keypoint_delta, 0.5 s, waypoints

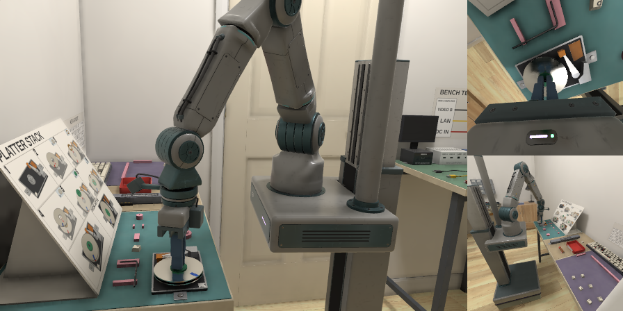R -93 354 635, 0 100 0, 12 0 99, 5. Base. Camera 391, 1 22 98, 100 -4 0

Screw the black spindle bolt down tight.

R502500501483500520516500479 B500500500
